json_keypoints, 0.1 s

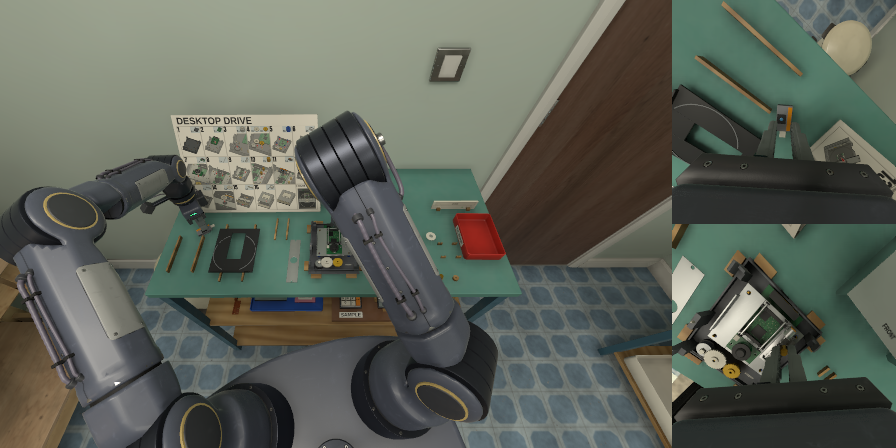R 474 -172 37, 0 0 -100, 57 -82 0, 10. L 621 254 39, 0 1 -100, 94 34 0, 19. Base. Head -15 54. Camera 44 -18 723, 56 -15 -82, -26 -97 0
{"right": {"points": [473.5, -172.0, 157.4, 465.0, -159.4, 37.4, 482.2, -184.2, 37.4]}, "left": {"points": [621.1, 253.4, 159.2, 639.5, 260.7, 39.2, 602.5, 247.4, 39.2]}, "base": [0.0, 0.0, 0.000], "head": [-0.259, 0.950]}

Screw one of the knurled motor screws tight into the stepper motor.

{"right": {"points": [473.4, -172.0, 157.8, 461.7, -154.9, 37.8, 485.2, -188.7, 37.7]}, "left": {"points": [621.1, 253.6, 159.2, 639.5, 260.9, 39.2, 602.5, 247.6, 39.1]}}
